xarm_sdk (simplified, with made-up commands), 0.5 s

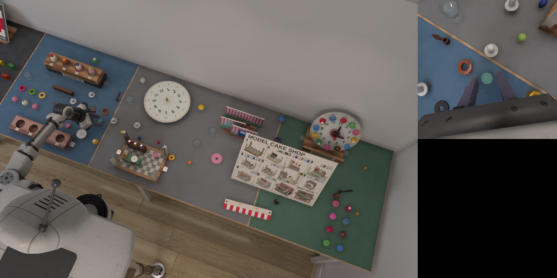R 678 286 30, 33 -34 -88, -71 -70 0, 39. Base. Camera 188 -402 1643, 34 9 -94, 34 -94 3
arm.set_servo_cartesian([677.8, 286.0, 30.0, 179.9, -28.2, -45.1])
arm.set_gripper_position(304)
base.move(0.0, 0.0, 0.0)

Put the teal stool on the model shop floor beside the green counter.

arm.set_servo_cartesian([678.6, 284.7, 27.2, 180.3, -27.9, -45.3])
arm.set_gripper_position(142)
base.move(0.0, -0.1, 0.0)
